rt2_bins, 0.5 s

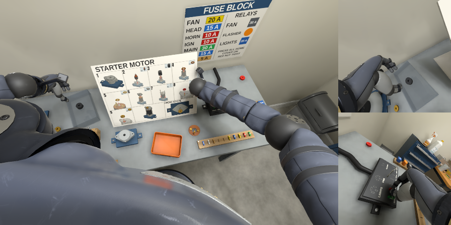R 553 -52 49, 9 -12 -99, 42 -90 15, 0, tips 15 40 124, 16 54 125, 6 44 69, -10 40 61, -21 39 55. L 278 573 160, 0 0 -100, -75 -66 0, 44, tips 15 -17 124, 23 -77 125, 6 -76 125, -10 -40 66, -21 -39 60. Base. Head 23 63. Camera 109 25 709, 42 18 -89, 39 -92 0

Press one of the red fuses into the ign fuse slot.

0 127 128 126 128 128 128 255 128 128 128 128 128 128 128 129 124 128 129 125 128 130 125 128 128 128 128 128 128 137 128 128 128 128 128 128 128 128 128 128 128 128 128 128 128 128 128 128 128 128
